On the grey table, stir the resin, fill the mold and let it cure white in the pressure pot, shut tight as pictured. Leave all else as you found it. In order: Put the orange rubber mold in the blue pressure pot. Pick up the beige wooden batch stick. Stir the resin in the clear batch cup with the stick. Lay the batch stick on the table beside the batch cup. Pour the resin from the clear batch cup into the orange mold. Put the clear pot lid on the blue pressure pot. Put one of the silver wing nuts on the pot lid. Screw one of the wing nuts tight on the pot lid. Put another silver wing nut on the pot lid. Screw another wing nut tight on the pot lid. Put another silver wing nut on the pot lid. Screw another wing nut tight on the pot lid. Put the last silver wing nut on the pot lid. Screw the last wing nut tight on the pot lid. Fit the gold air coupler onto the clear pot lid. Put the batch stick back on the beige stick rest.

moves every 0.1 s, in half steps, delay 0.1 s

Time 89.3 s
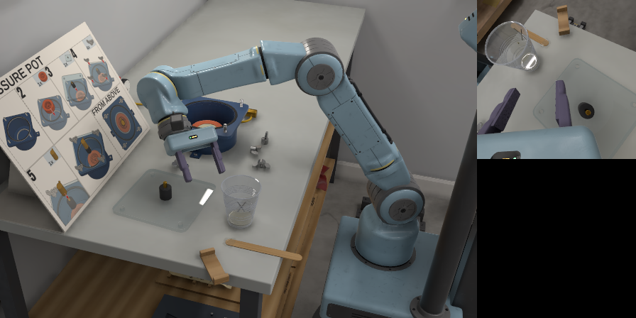C535 R486674476536564432411501455062e548628517

R424506526568526525500
R431516524563524522500
R445520518551520518500
R467514509532512511500
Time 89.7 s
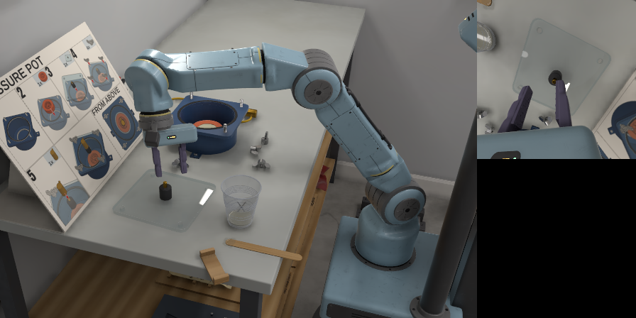C535 R469676482509595471403501474040e545631507

hold
R500500500502500502500
hold
hold
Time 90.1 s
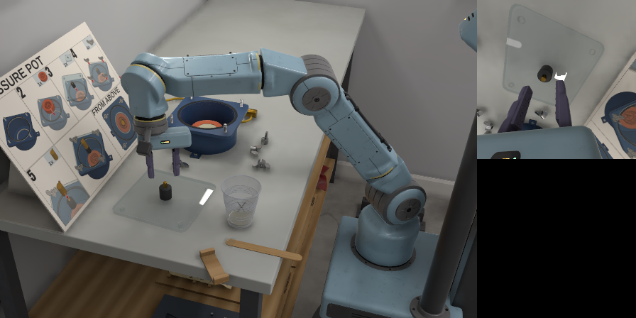C535 R466678483505598480403500477040e544632504

R506514499
R510530500
R511542496
R508548493
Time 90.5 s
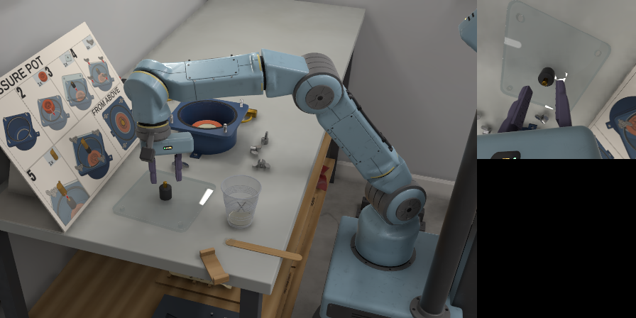C535 R467682483505598480403500477040e545631504

R506538493
R505526497
R502512498
hold
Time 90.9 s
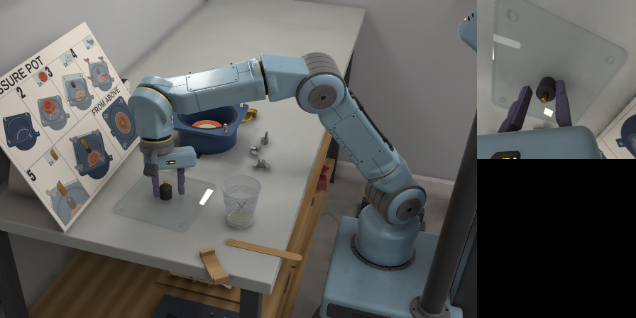C535 R468689482505598480403500477040e546631503

hold
R500502500500500500460
hold
hold
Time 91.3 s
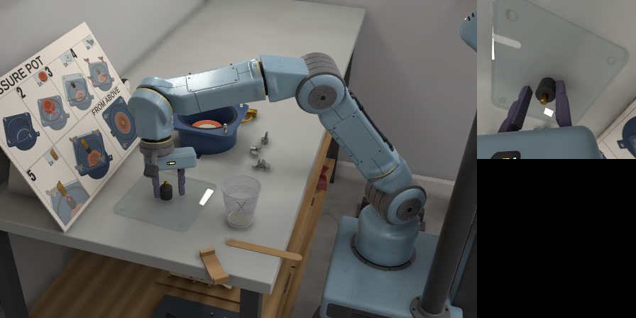C535 R468689482505598480403500477040e546631503

hold
hold
hold
hold
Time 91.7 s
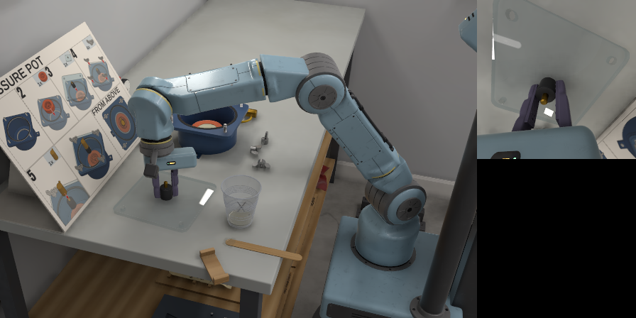C535 R468689482505598480403500477025e546631503

hold
R498484500
R498464500
R500432500
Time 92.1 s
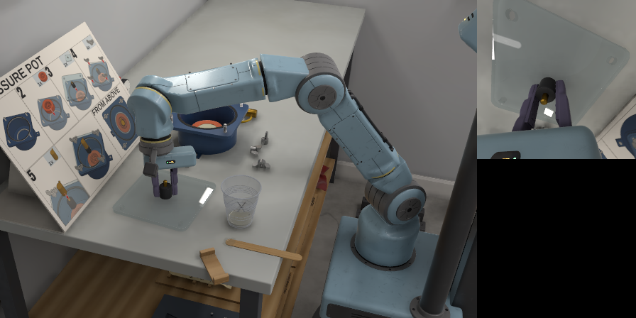C535 R468688482505598480403500477025e546631503

R500408502
R502400509
R507408522
R515436551500498500500
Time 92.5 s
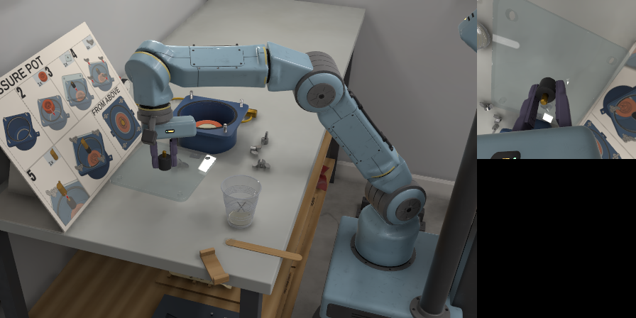C535 R468668483505598480403500477025e546631504

R524464577
R529484599500498500500
R533494608500496498500
R534498614500496498500
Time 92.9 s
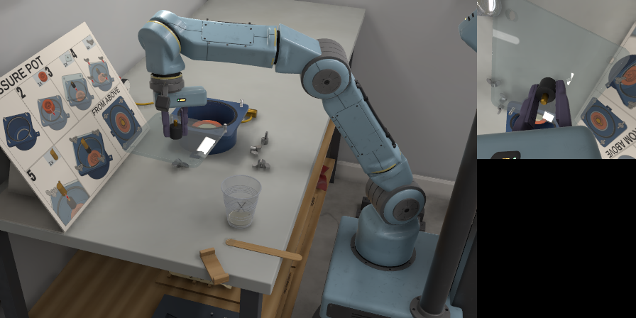C535 R474662501505598480403500475025e550626511

R533498610
R533498610500498500500
R533500608500496500500
R532500603
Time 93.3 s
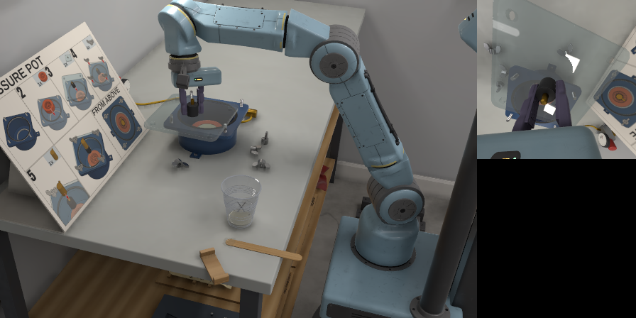C535 R480662522505598480404500473025e557622520

R530502597502498498500
R521508570
R515512544500498500500
R506508520
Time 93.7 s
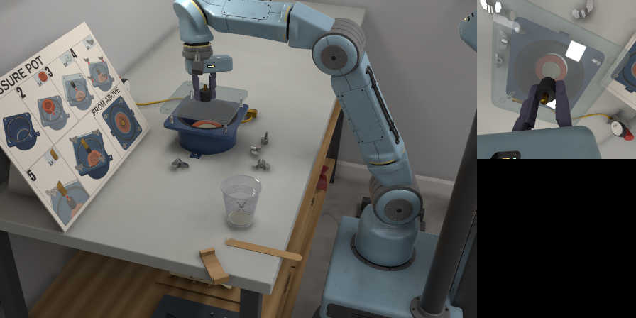C535 R486663543506598480404500471025e560621527

hold
hold
hold
R502504500
